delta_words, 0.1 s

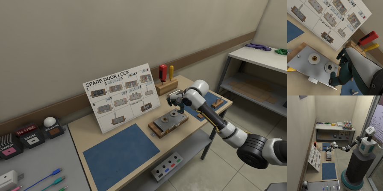R 165 564 592, 0 100 1, -58 0 81, 30, tips 16 15 107, 16 79 108, 7 43 74, -10 40 66, -21 39 59. Base. Camera 1452, -2 61 79, 100 3 0

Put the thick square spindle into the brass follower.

R up 5 tipaway 0 close 1t500500500i500500500m500501500r500500500l500500500
